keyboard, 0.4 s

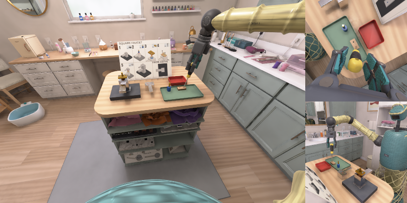R 236 281 646, -14 99 10, 61 0 79, 54. Base. Camera 462, -2 65 76, 100 2 0

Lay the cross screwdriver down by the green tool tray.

> a22 r60 s6 i1 e3 j1 z18
